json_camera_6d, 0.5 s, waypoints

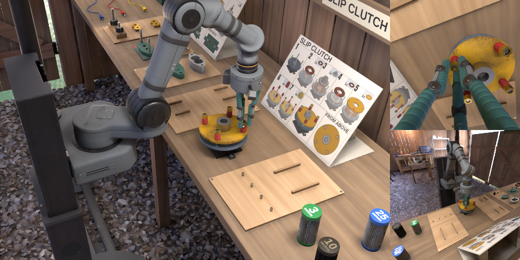R 160 -28 1540, 1 80 61, -66 46 -59, 20. Base. Camera 1027, -1 -80 -60
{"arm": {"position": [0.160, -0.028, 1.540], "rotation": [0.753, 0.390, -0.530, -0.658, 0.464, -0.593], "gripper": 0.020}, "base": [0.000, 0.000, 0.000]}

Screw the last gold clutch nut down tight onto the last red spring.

{"arm": {"position": [0.160, -0.028, 1.540], "rotation": [-0.207, 0.595, -0.776, -0.978, -0.114, 0.174], "gripper": 0.012}, "base": [0.000, 0.000, 0.000]}
